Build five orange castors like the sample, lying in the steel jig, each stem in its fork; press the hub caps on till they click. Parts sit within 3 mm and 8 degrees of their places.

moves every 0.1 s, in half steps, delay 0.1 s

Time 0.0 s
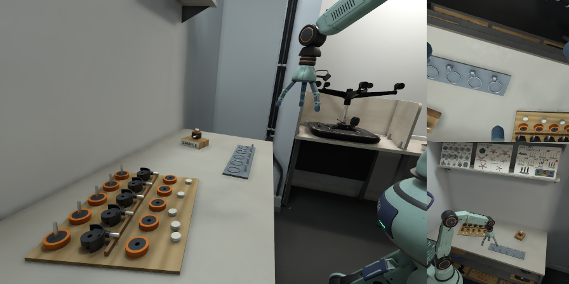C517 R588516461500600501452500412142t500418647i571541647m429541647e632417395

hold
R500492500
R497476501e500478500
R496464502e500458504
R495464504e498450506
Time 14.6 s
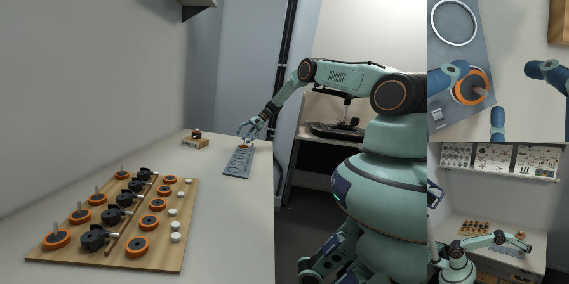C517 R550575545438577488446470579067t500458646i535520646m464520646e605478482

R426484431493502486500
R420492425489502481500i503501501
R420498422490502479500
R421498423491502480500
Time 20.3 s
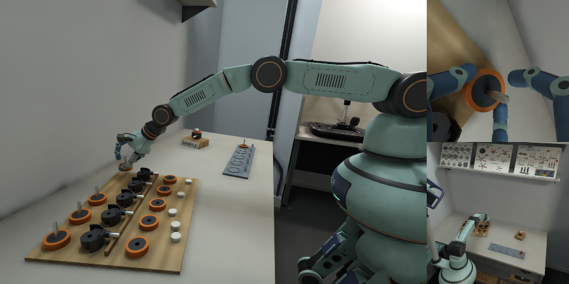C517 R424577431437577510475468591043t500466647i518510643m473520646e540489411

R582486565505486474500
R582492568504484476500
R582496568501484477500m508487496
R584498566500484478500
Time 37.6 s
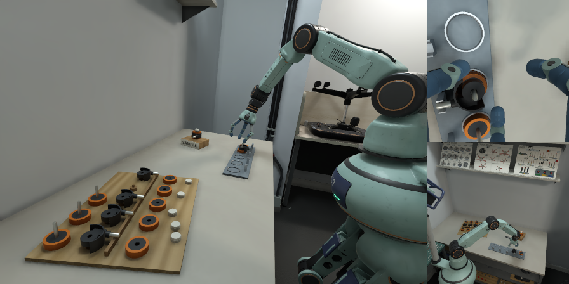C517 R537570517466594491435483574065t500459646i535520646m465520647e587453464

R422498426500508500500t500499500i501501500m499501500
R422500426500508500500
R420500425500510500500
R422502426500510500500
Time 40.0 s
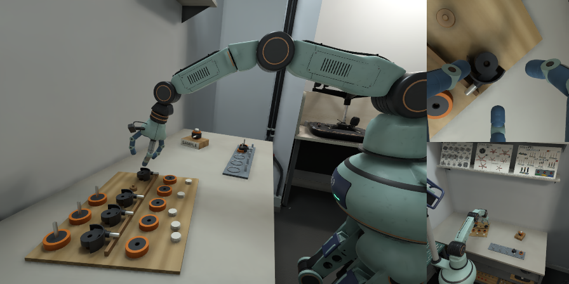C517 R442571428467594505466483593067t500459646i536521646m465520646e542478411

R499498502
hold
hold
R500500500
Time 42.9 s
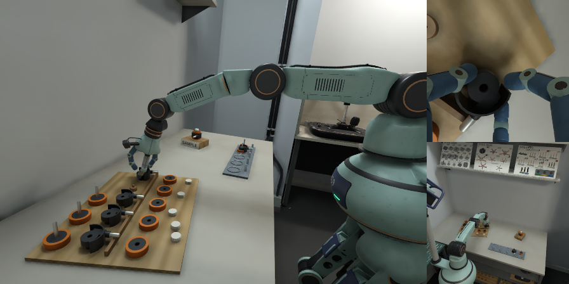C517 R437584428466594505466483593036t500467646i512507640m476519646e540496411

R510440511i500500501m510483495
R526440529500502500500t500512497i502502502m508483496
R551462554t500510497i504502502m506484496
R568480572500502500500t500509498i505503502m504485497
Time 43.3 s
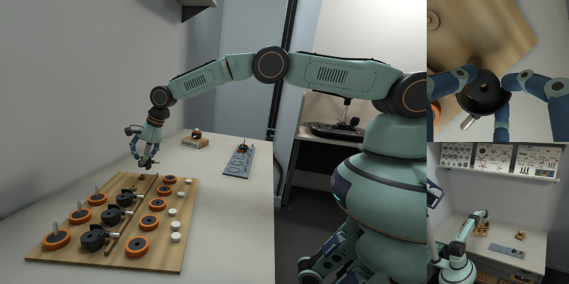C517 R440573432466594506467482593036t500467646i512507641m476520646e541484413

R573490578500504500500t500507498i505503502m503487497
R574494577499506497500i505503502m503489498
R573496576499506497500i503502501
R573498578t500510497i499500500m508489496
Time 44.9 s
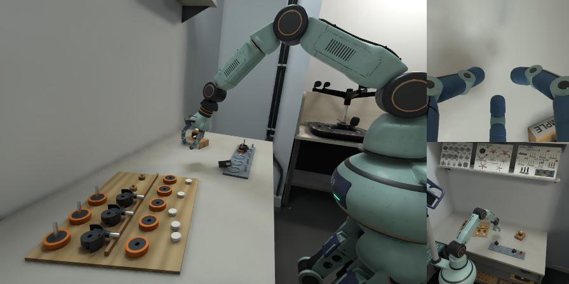C517 R481569471464593511462475589028t500476646i519511645m482510645e560452433

R524494492519470500500t500502501i499499502m501500502
R525496490522468500500t500502499i498499499m502499499
R528498490524466499500t500507497i491495496m510494496
R529496488527464499500t500503499i497498498m503498498
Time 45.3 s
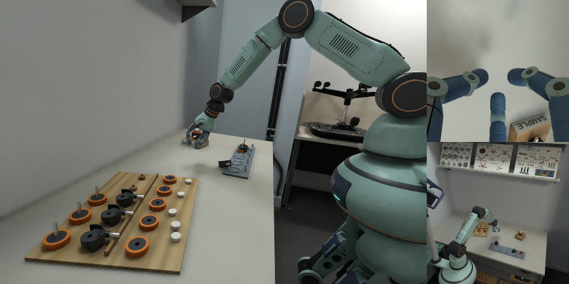C517 R487568470460590516443462573022t500481646i517510646m484509646e562446431

R531496489528462497500t500505498i493496497m507496497
R531498489530460493500t500496502i504502502m496503502
R534500488530460493500t500501500i499499500m501500500
R536500488533460493500t500497502i504502503m494503503
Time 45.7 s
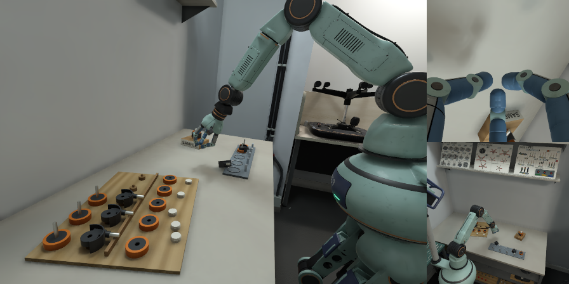C517 R493567467457587524424451543014t500483645i513507644m489507644e564442428

R536502488537458491500
R536504488538458486500
R536506488539458484500
R536506488540458483500
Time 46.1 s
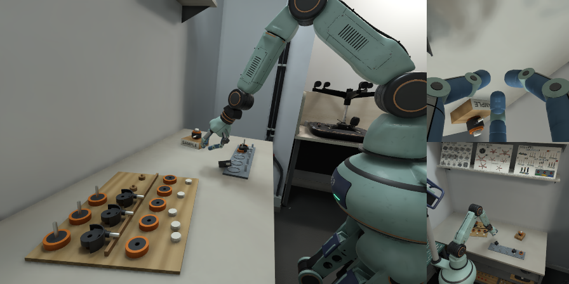C517 R501567465455583533413451502020t500482646i515509646m484509647e565439425

R535506487540458483500
R536508485539458480500
R536508485541458477500
R535510487541458477500
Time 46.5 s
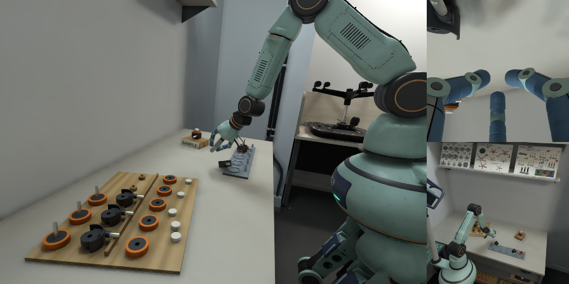C517 R509569462454578543413470461020t500482646i515509647m484509647e564439422

R534512488541460474500
R534512488539462473500
R532512487539462473500
R532514487540462471500
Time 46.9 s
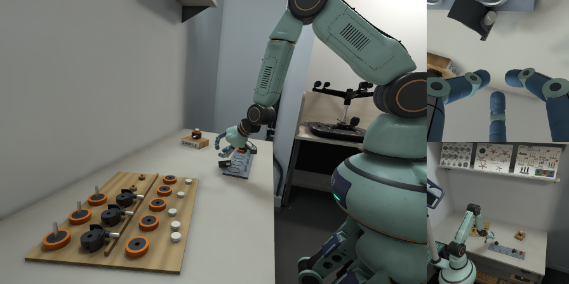C517 R516571459454572552427503431020t500482646i515509647m484509647e561442420

R529514488538464470500
R528514490536466471500
R528514490535468472500
R526516489533470471500
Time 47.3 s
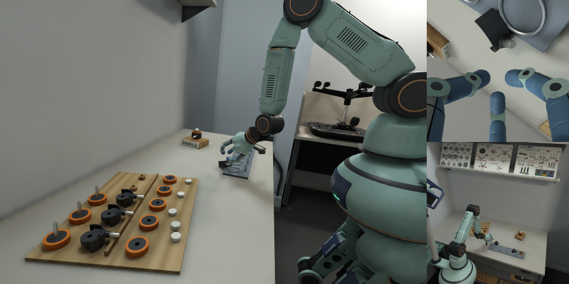C517 R523574457454566559453538421020t500482646i515509647m484509647e557447418

R523514491532474473500
R522512492528476475500
R522514492525476476500
R519512493523480479500
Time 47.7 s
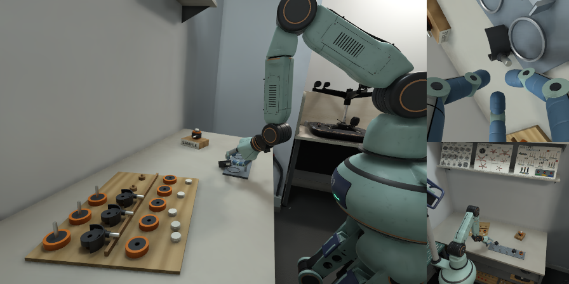C517 R528577455455562564479563425020t500482646i515509647m484509647e553452416

R516510494521484483500
R508506495512490489500
hold
hold
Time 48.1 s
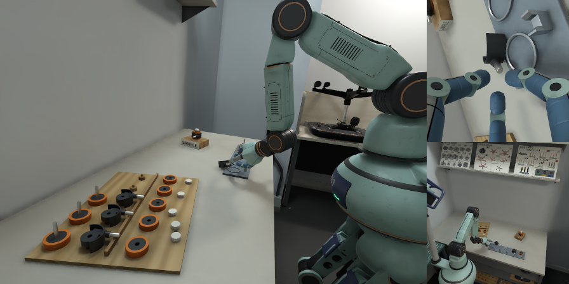C517 R531578454454559567494573432020t500482646i515509647m484509647e551455414

R497506505
R491512511
R484520518
R480526520
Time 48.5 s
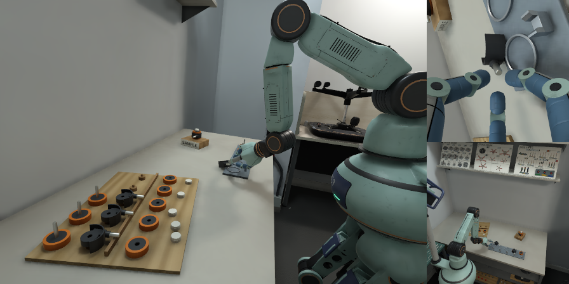C517 R529580456455559567494573432020t500482646i515509647m484509647e550458416

R481524521
R484516521
R487512516
R490508512
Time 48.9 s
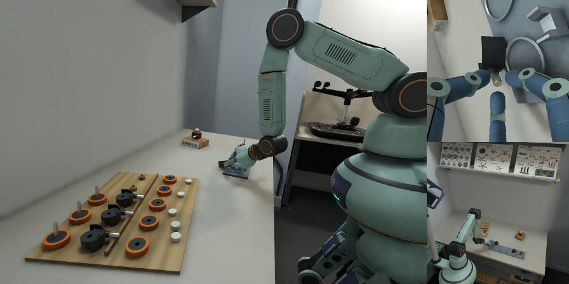C517 R525585460455559567494573432020t500482646i515509647m484509647e549462420

R496504507
hold
R500500500
hold
Rt500505500i496498500m505498500
hold
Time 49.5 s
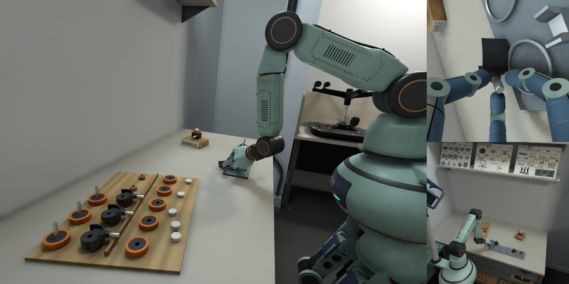C517 R524586462455559567494573432020t500482646i515509647m484509647e549462421

Rt500505500i495498500m505497500
Rt500505500i495497500m505497500
Rt500505500i496497500m505497500
Rt500500499i499499500m505497500
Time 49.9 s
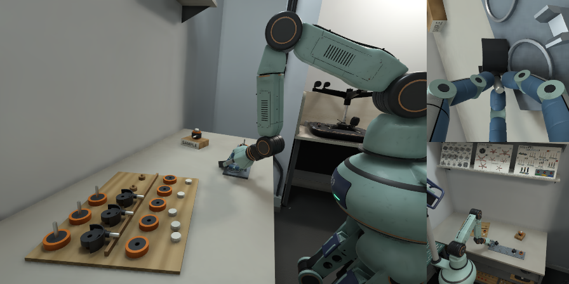C517 R524586462454559567494573432009t500488647i511507647m490506647e549462421

Rt500505497i492496495m507496495
Rt500511494i485492490m514492490
hold
R500498500m512493492
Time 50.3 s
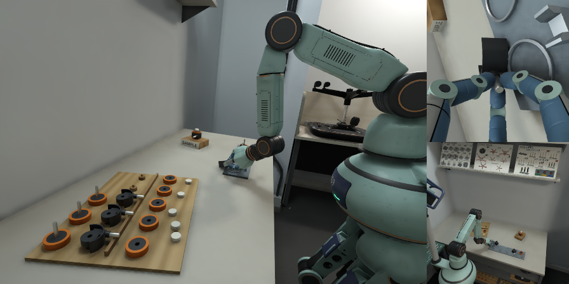C517 R524586462454559567494573432006t500489646i510506646m492505646e549462421

R500494500
R500488500i487492492
R500482500499502502500
R496478500493508510500
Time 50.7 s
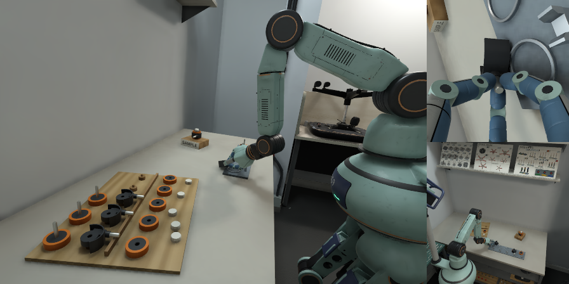C517 R524584462455559567494573432005t500489646i509506646m491505646e550460420

R492478502488514518500
R489480502485516524500
R487480501483518527500
R486482500482522529500
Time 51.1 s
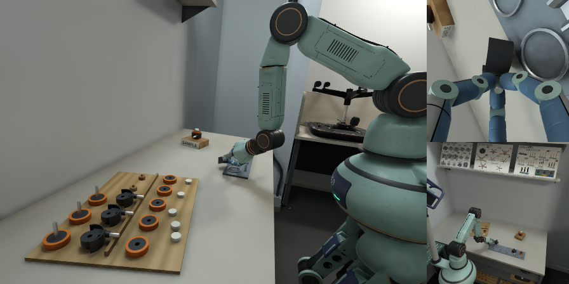C517 R522579462453558566476564427005t500489646i509506646m491505646e552455420

R486482500479522529500
R486484500478522531500t500512494i486491491m514493491
R484486502476526534500
R482488502474526536500t500513493i484490490m516492490
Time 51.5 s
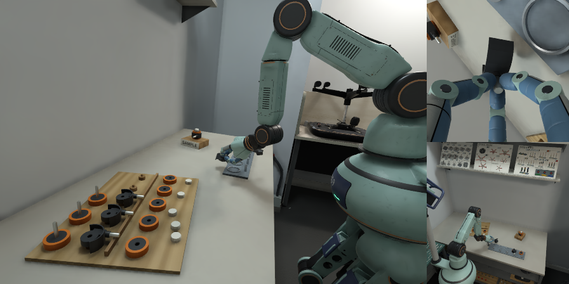C517 R519575462451558565450543424005t500489646i509506646m491505646e554452420

R481490500473526538500t500514492i483489488m518490488
R483492501472528536500
R482492502471528538500
R480492501471528538500m518491488
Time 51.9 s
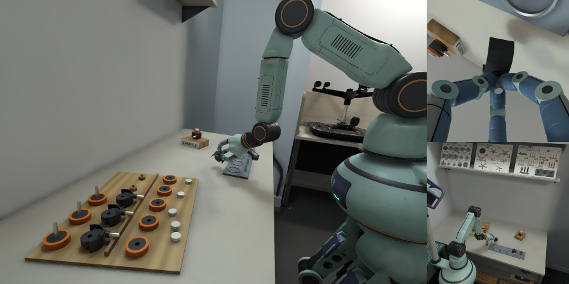C517 R516574462448557564430514430005t500490646i509505646m491505646e554451420

R480494501469528540500
R480496501468528539500
R482498502466528538500
R480496501465528539500
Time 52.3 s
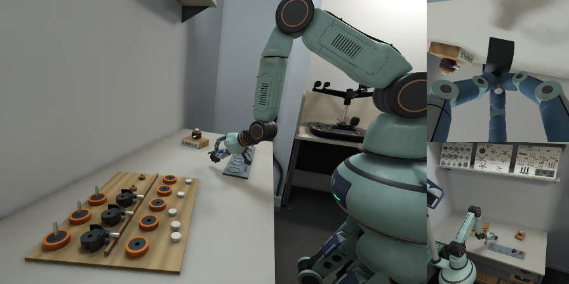C517 R511572462445556561417472451005t500490646i509505646m491505646e555451420

R480498501465530539500
R480500501466530538500
R481500500466528538500
R483502501466528538500
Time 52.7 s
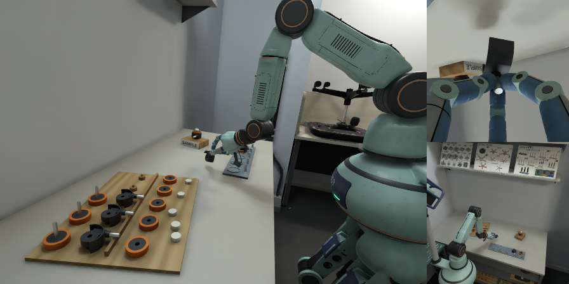C517 R507572463442556560422442478005t500490646i509505646m491505646e555451421

R482502502466526535500
R482504502467526533500
R483504501467526533500
R484504499468524532500
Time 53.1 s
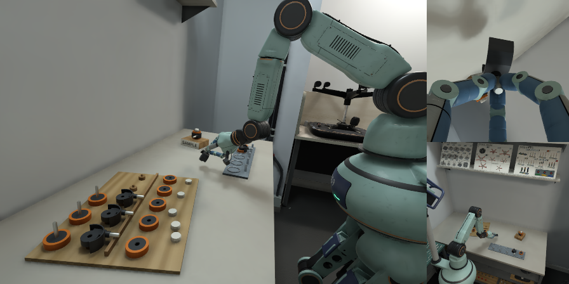C517 R502573463439555557442420515005t500490646i509505646m491505646e554453422

R483502501468522532500i484488489
R484504502469522530500
R484506502471520526500
R486506500475518524500
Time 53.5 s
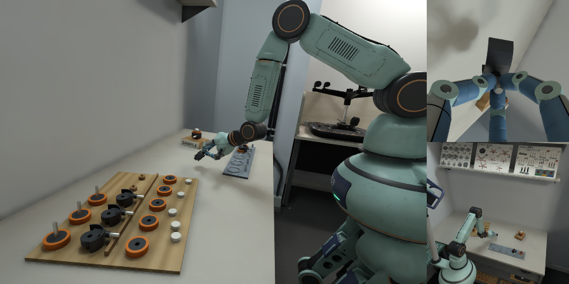C517 R498573463436554555467416543005t500490646i509505646m491505646e553455423

R488506500476518523500
R490506501477516521500
R490504501479514517500
R494502501488508511500
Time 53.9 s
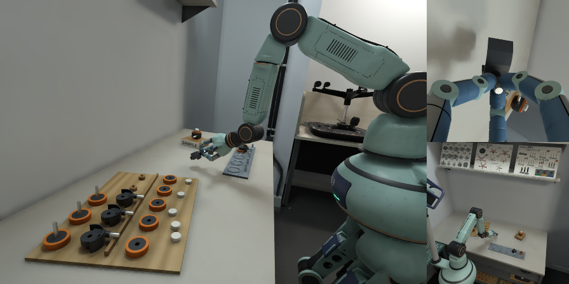C517 R496575463435553554485421559005t500490646i509505646m491505646e553456423

R498502499
R500502500500500500500
R500500500
hold
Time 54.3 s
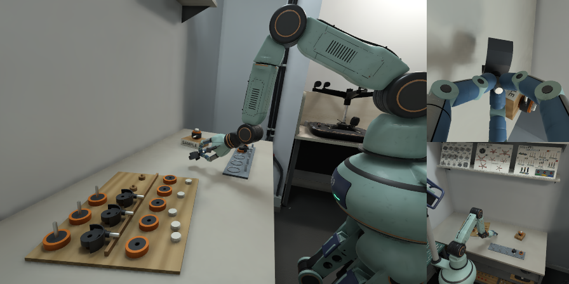C517 R495575463434553553491424564005t500490646i509505646m491505646e552457423

R500508500502498497500
R500516500505496496500
R500522500508496495500
R500524500506496494500
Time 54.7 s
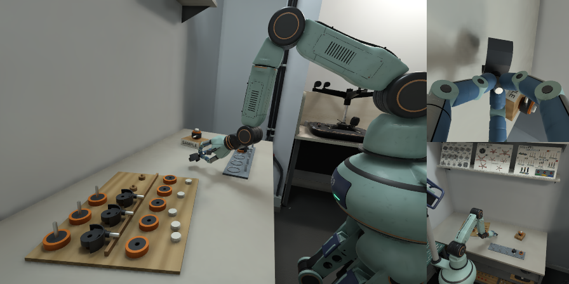C517 R495578463434553554487422561005t500490646i509505646m491505646e551460423

R501522498505494496500
R501518498505494496500
R504512498
R506510494
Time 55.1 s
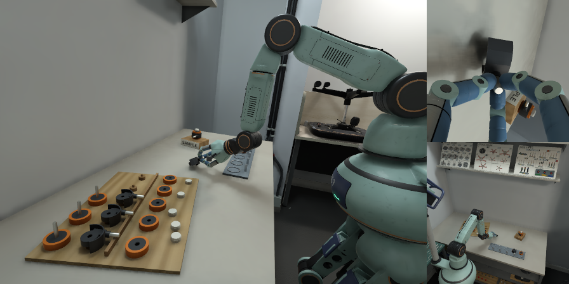C517 R495582463434553553483421558005t500490646i509505646m491505646e550463424

R507510493
R509512494
R509514494
R509514494
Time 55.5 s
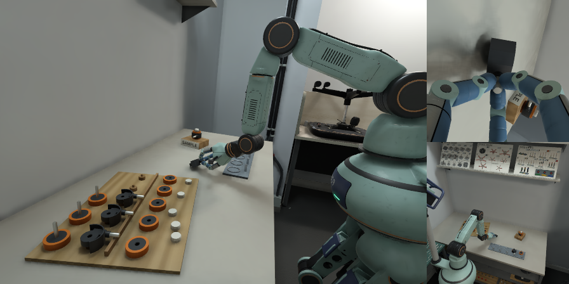C517 R497584462434553553483420558005t500489646i509505646m492505646e549465424

R507516493
R506516494
R505514496t500516491i484490490m516491489
R504510498
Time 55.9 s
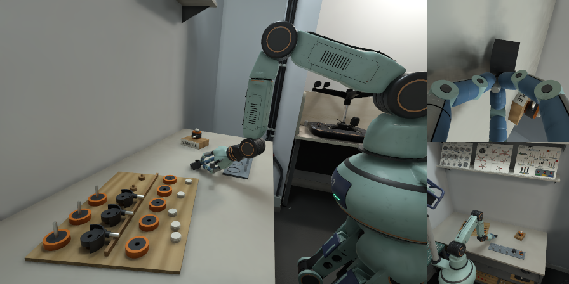C517 R498587460434553553483420558005t500489647i509504645m492505645e548468423

R504508498
R503508499i484492490m515491490
hold
hold
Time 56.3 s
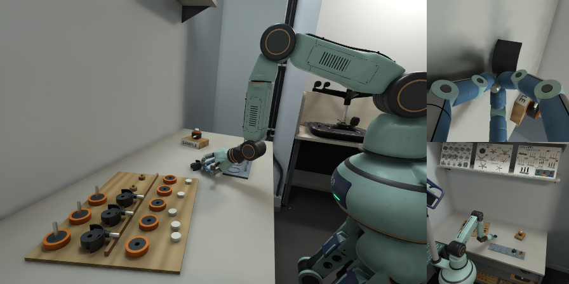C517 R499589460434553553483420558005t500488647i510503645m492505645e547469423

hold
Rt500509496i491496496m508495496
R500500500t500499500i499500500m501500500
Rt500498500i502501500m498501500
Rt500496499i503502500m497502500
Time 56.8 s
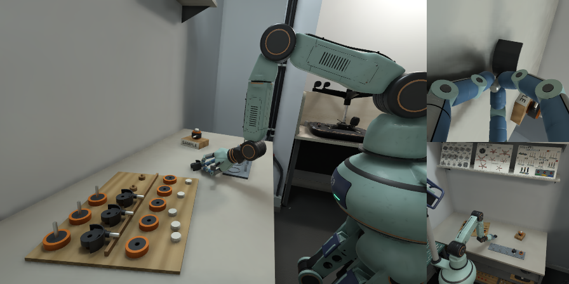C517 R499589460434553553483420558007t500486648i510504645m491505646e547469423

Rt500497499i503502500m497502499
Ri503502500
Ri501501500m498501500
hold
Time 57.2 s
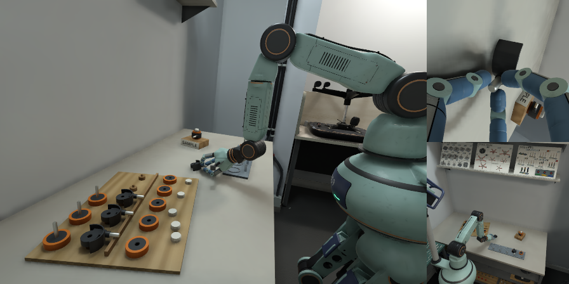C517 R499589460434553553483421558015t500483647i514506645m488507645e547469423

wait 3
R504500498
R509498494
R511498490
R516500486
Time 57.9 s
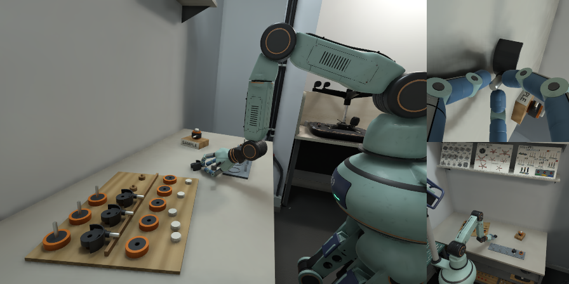C517 R500588459434553553483421558015t500483647i514506645m488507645e547469423

R520498484
R521490483
R521482483i501501501m498501501
R519476486i501502501
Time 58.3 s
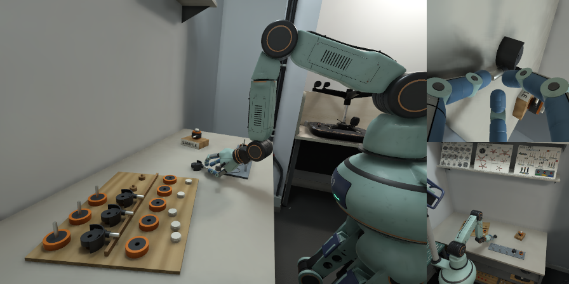C517 R504587455434553553483421558015t500483647i514506645m488507645e547468421

R511472490i501502501m498501501
R505478496i501502501
R501488498
Rm499500500
